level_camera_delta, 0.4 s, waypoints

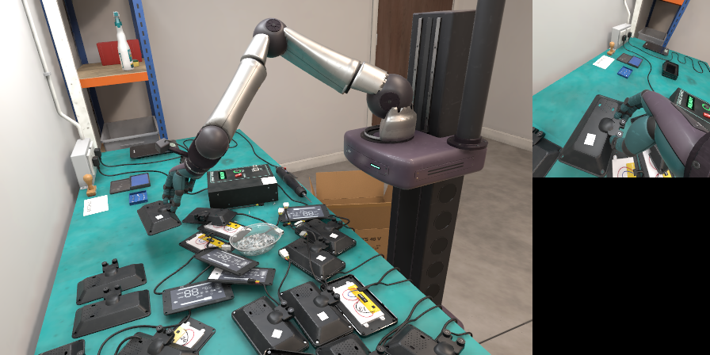R -285 439 836, -38 91 -19, -46 0 89, 30, tips 14 20 124, 24 64 125, 6 65 125, -10 42 56, -22 42 51. Camera 554, -3 41 91, 100 7 0

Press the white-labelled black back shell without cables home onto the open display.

R656498447500504500485t503523495i498489497m499490497r500501500l500500500
